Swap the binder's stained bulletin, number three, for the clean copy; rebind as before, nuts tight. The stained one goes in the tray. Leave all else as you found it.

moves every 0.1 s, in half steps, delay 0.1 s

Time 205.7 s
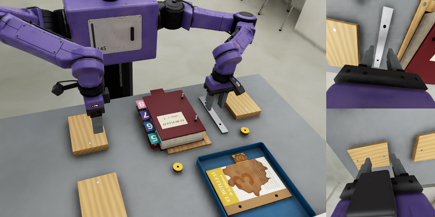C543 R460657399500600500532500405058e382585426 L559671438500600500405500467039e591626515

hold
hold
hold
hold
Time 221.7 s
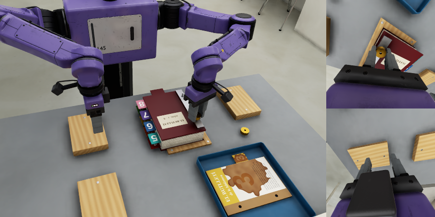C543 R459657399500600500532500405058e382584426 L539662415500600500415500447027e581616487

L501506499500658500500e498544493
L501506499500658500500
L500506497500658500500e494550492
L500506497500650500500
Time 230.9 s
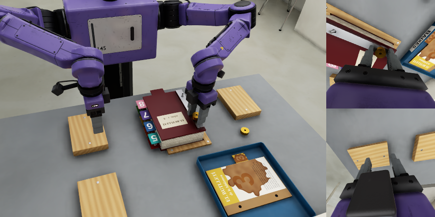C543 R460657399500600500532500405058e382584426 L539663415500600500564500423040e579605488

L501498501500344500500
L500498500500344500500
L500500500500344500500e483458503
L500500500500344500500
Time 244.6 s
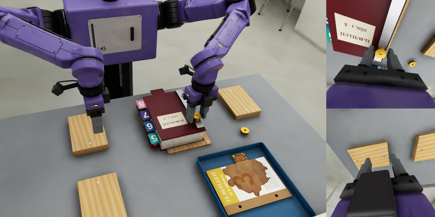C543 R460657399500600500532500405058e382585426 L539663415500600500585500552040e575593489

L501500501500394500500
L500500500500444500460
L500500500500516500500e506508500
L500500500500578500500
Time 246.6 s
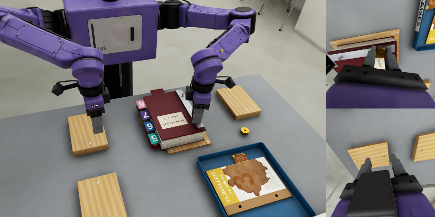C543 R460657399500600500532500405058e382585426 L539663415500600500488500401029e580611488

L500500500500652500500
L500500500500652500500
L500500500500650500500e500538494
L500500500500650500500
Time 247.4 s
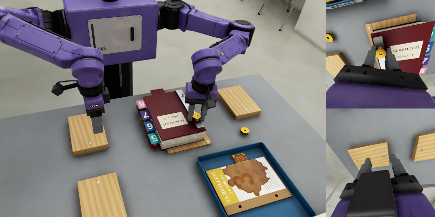C543 R460657398500600500532500405058e382585426 L539663415500600500401500514029e580623486

hold
L500500500500510500500
hold
hold
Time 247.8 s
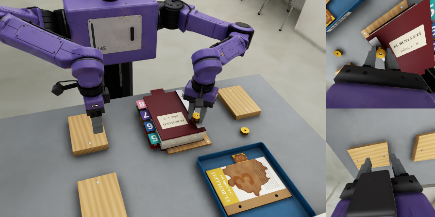C543 R460657399500600500532500405058e382585426 L539663415500600500408500539027e580624486

hold
L500500500500532500500
L500500500500556500500e499518499
L500500500500558500500
hold
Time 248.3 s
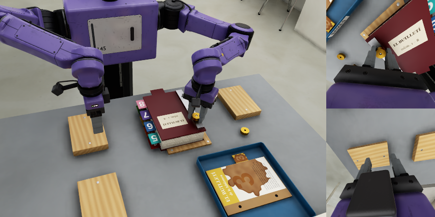C543 R460657399500600500532500405058e382585426 L539663415500600500415500552028e580625486

hold
hold
hold
hold
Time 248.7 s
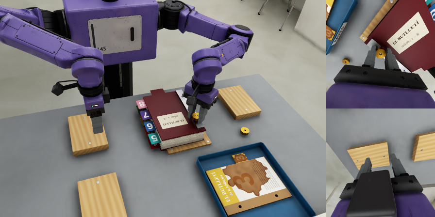C543 R460657399500600500532500405058e382585426 L539663415500600500421500562029e580626486

L500500500500504500514
hold
hold
hold
L499496501
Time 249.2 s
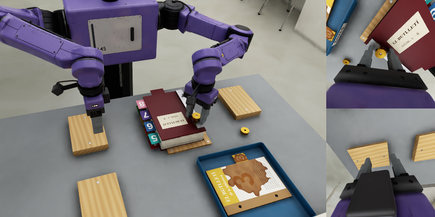C543 R460657399500600500532500405058e382585426 L539663415500600500422500563043e580627486

L499478501
L501458501500496500500
L513450501500478500500
L524452501500454500500e504468507
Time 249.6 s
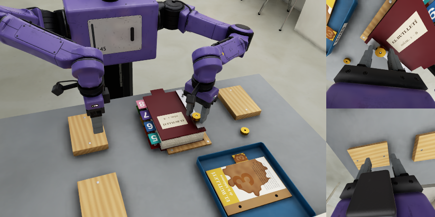C543 R460657399500600500532500405058e382585426 L539661415500600500422500563043e580625485

L542472502500420500500
L557492502500394500500
L567510503500376500500
L571516504500366500500e518482536
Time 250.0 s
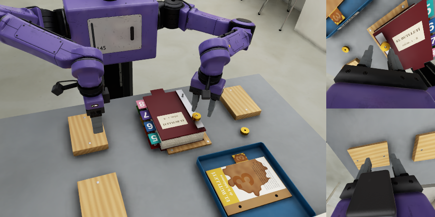C543 R460657399500600500532500405058e382584426 L544655415500600500406500533043e581620488

L572518503500362500500e516488535
L572518503500360500500e513490529
L572518503500360500500
L574518504500360500500
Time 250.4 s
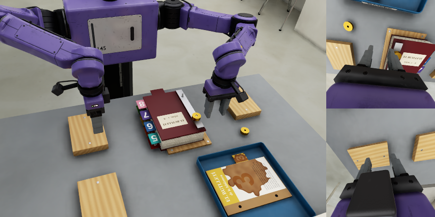C543 R460657399500600500532500405058e382584426 L555658415500600500407500463043e584617493

L574518504500360500500
L575518503501360499500e506486520
L572518503501360499500e506492520
L572518503501360499500e505494515
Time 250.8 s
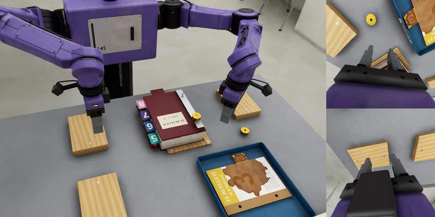C543 R460657399500600500532500405058e382584426 L566661415500600500458500409043e585615497

L572518503500362500500e505494515
L569520503500366500500e503492511
L564526503500380500500e503496508
L551536502501402499500e501502504
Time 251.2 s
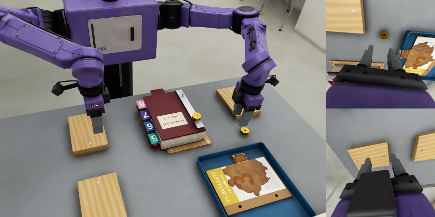C543 R460657399500600500532500405058e382585426 L577664416500600500530500405043e586614499

L534542502500434497500e503510503
L518542501
L507532501
L501518501500496500500
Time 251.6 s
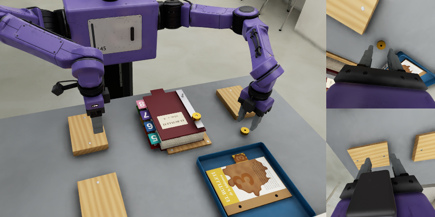C543 R460657399500600500532500405058e382585426 L584670416500600500567500426043e586615500

hold
L500502500
hold
hold
hold
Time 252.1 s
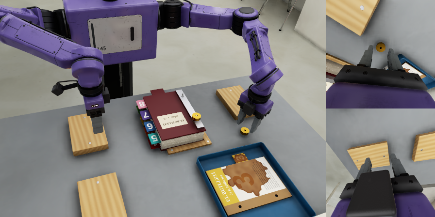C543 R460657399500600500532500405058e382585426 L584672416500600500569500427043e587615500

L500500500500494500500
L500500500500486500500
L500500500500476500500
L500502500500470500500
L500506500500468500500
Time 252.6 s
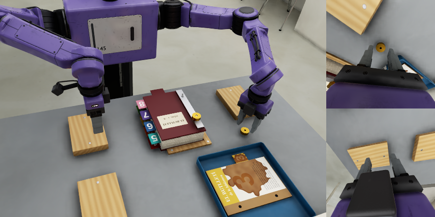C543 R460657399500600500532500405058e382585426 L584672416500600500574500433043e586615500

L500510500500470500500
L501524501
L501536501500488500500
L500542500
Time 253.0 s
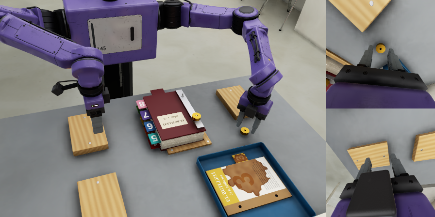C543 R460657399500600500532500405058e382585426 L584674416500600500583500444043e586615500

L500536500
L500524500
L500512500500500500460
L500506500500500500460
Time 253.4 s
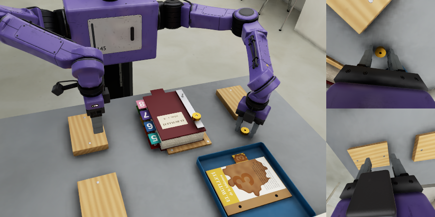C543 R460657399500600500532500405058e382585426 L584680416500600500584500445043e586616499

L500502500500500500465
hold
L499498501
L496482501500498500500
L490462504500490500500e502492507
L468446516500466500500
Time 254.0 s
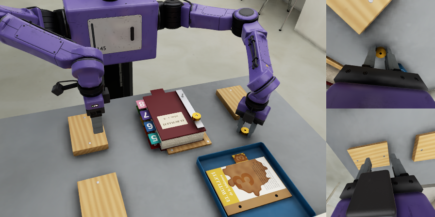C543 R460657399500600500532500405058e382585426 L584680416500600500584500446029e586616499

L443442528500440500500
L417440540500414500500
L401442549500396500500e503462534
L391442553501384501500e501458531
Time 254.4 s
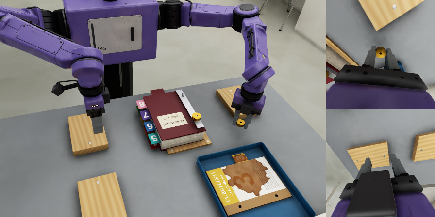C543 R460657399500600500532500405058e382585426 L578671419500600499595500468029e587613503

L386442555501380501500e498456528
L385442556501378501500e493452521
L385442556501378501500e489446517
L385442556501378501500e485442513
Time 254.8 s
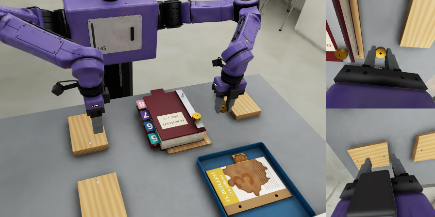C543 R460657399500600500532500405058e382585426 L561662427500600499596500529029e587606507

L385442556501378501500e479434510
L388442556503380500500e475432506
L394448553503386500500
L406462546501400501500
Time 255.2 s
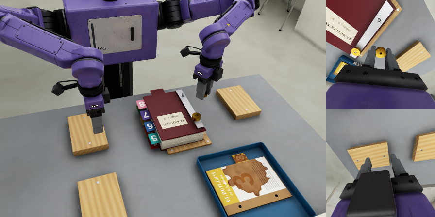C543 R460657399500600500532500405058e382585426 L543653436500600499559501581029e585597509

L423480537501418501500
L448502525501444501500
L472518515
L487520507
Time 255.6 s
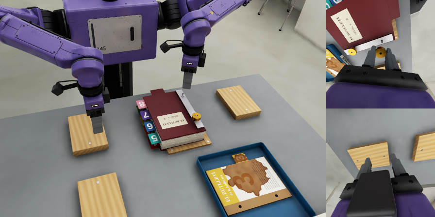C543 R459657399500600500532500405058e382585426 L530649442500600500516500599029e580588510

hold
hold
hold
hold
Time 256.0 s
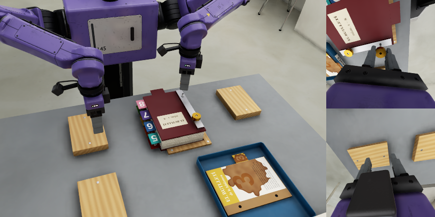C543 R460657399500600500532500405058e382585426 L529652443500600500510500600029e580587509

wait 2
L501516499499496499500e507510498
L501530499499492499500e508516494
L503542500
L503544500500494500500
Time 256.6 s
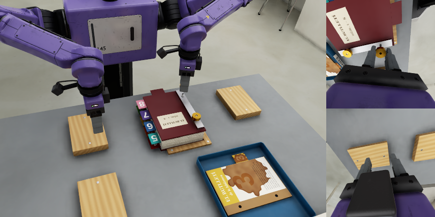C543 R460657399500600500532500405058e382585426 L529654443500600500508500600029e580588509

L500538500
L500530500
L499526501
L500522500500508500500
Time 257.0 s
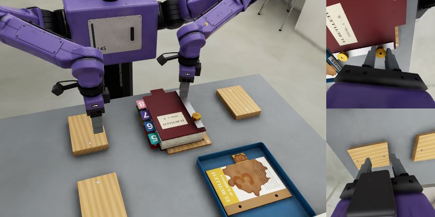C543 R460657399500600500532500405058e382585426 L529660443500600500506500600029e581590507

L500516500500546500500
L500508500500590500500e514532494
L500506500500626500500e517540494
L500506500500646500500
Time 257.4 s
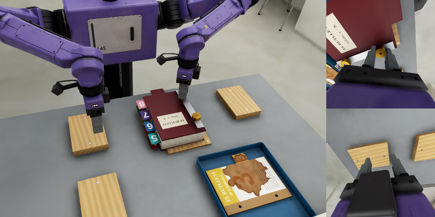C543 R459657399500600500532500405058e382585426 L529662443500600500531500595029e582592507

L500506500500654500500e517544494
L500506500500656500500
L500506500501656501500
L500506500501656501500e513538496
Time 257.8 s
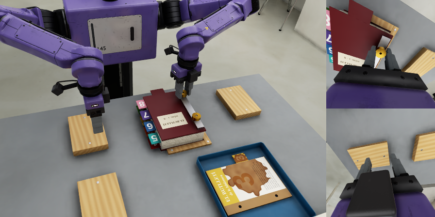C543 R460657399500600500532500405058e382585426 L529662443500600500590500544029e584599506

L500506500501658501500
L500506500500658500500
L501506501501658501500e510538496
L501506501501658501500
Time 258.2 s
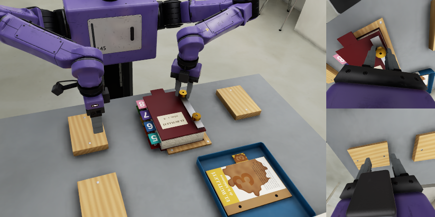C543 R459657399500600500532500405058e382585426 L529662443500600499593499463029e586603505

L501506501501656501500
L501506501500656500500e506538494
L503506500500656500500
L501506499500658500500
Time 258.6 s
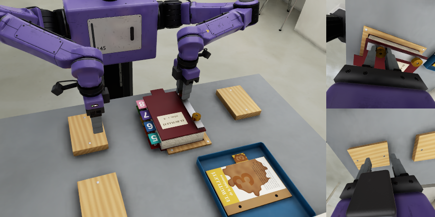C543 R459657399500600500532500405058e382584426 L529662443500600499536499407029e587608504

L501506499500658500500e503538491
L501506499500658500500
L501506499500658500500
L501506499500656500500
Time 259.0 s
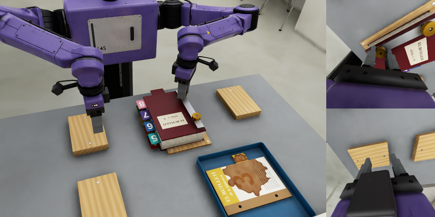C543 R459657399500600500532500405058e382585426 L529662443500600499455499411029e587614503

L501506499500656500500e501538493
L501506499500656500500
L501506499500658500500
L501506499500658500500
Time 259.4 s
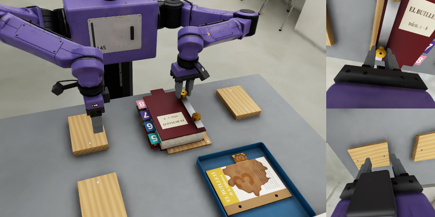C543 R460657399500600500532500405058e382584426 L529662443500600499404500472029e588618502

L501506499500658500500e497538494
L501506499500658500500
L501506499500656500500
L501506499500650500500e497540494
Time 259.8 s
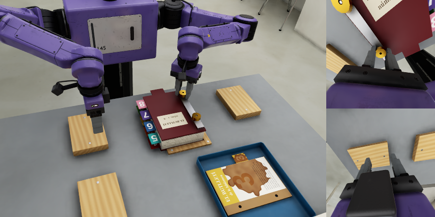C543 R459657399500600500532500405058e382584426 L529662443500600500415500552029e588623502

L501506499500612500500
hold
hold
hold
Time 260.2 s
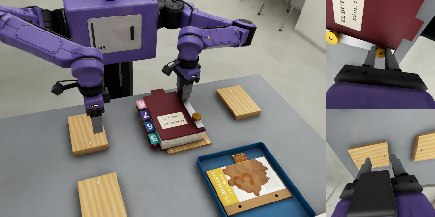C543 R459657399500600500532500405058e382584426 L529662443500600500456500590029e587628501

hold
hold
L500506500500456500511
L500506500500410500500e503482506
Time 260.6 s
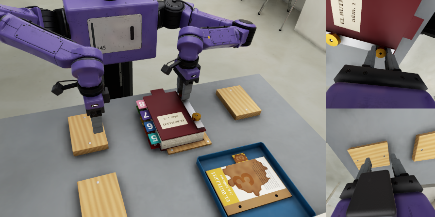C543 R459657399500600500532500405058e382584426 L529662443500600500458500591031e587628501

L500502500500370500500
L500498500500354500500
L500498500500348500500e502466507
L500498500500346500500
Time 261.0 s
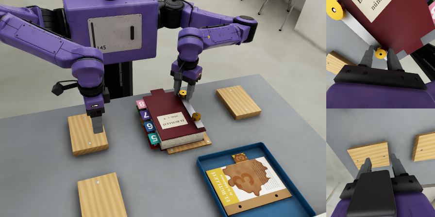C543 R460657399500600500532500405058e382584426 L529663443500600500412500547040e588624501

L500498500500344500500e502470507
L500498500500344500500
L500498500500344500500
L500500500501344499500e500468506
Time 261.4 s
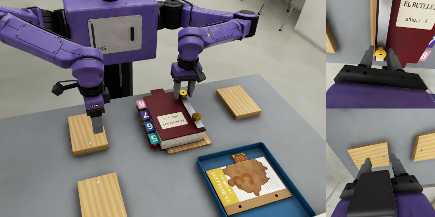C543 R460657399500600500532500405058e382585426 L529663443500600500406500467040e588619502

L500500500501344499500
L500500500500344500500e496476501
L500498500500344500500
L500498500500346500500
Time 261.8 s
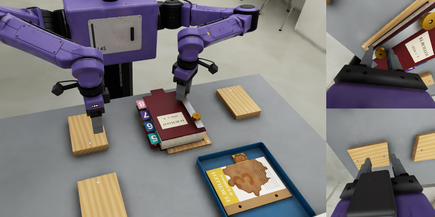C543 R460657399500600500532500405058e382585426 L529663443500600500461500408040e587614503

L500498500500346500500e496470504
L500500500500346500500
L500500500500344500500
L500500500500344500500e496470507
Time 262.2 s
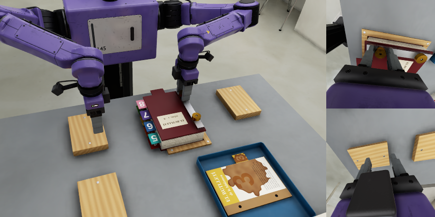C543 R460657399500600500532500405058e382585426 L529663443500600500541500409040e587610504

L500498500500344500500
L499498501500344500500e493470504
L500498500501344499500
L499500501500344500500e492470503
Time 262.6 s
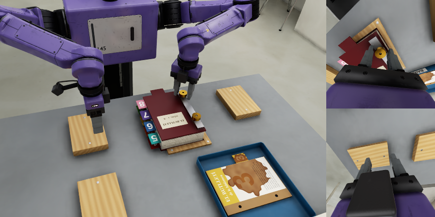C543 R460657399500600500532500405058e382585426 L529663443500600499595500469040e586604505

L500500500500344500500
L500500500500344500500e492470506
L500498500500346500500
L500498500500346500500
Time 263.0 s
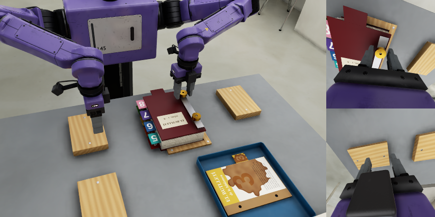C543 R460657399500600500532500405058e382584426 L529663443500600500587500549040e585599505

L500498500500346500500e486460509
L500500500500352500500
L500500500500390500500
L500500500500442500460e494488503
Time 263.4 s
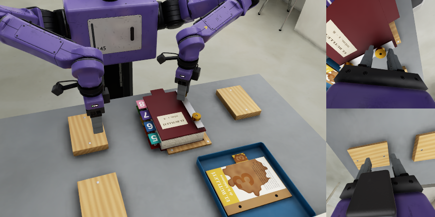C543 R460657399500600500532500405058e382585426 L529663443500600500525500597040e582593506

L500498500500518500500
L500500500500580500500e514530497
L500500500500624500500
L500500500500644500500
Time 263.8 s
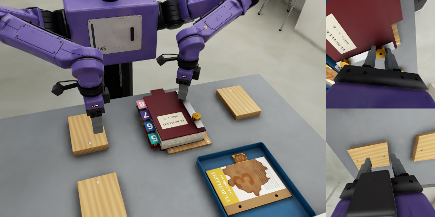C543 R460657399500600500532500405058e382585426 L529663443500600500532500595028e582593506

L500500500500652500500e515540495
L500500500500654500500
L500500500500656503500
L500500500501656501500e513538496
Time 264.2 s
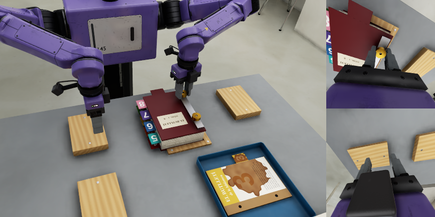C543 R460657399500600500532500405058e382585426 L529663443500600500590500543028e584598506

L500500500500656500500
L500500500499656501500
L500500500499656501500e508534497
L500500500500656500500
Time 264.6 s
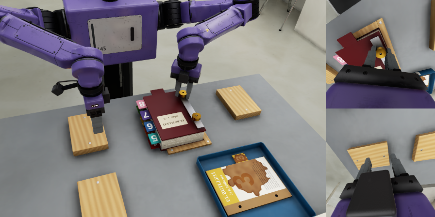C543 R460657399500600500532500405058e382585426 L529663443500600500593500462028e586604505

L500500500500654500500e507536493
L500500500500654500500
L500500500500656500500
L500500500500656500500e504530496
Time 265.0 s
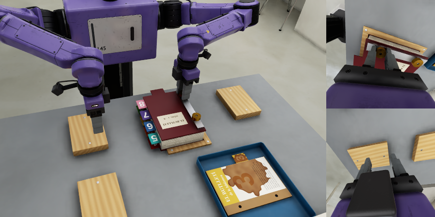C543 R460657399500600500532500405058e382584426 L529663443500600499535499406028e587609504

L500500500500656500500
L500500500500656500500e504534496
L500500500500656500500
L500500500500656500500e503534494
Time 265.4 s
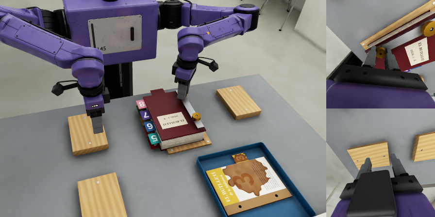C543 R460657399500600500532500405058e382585426 L529663443500600500454500411028e587613503

L500500500500656500500
L500500500500654500500e500536492
L500500500500654500500
L500500500500656500500
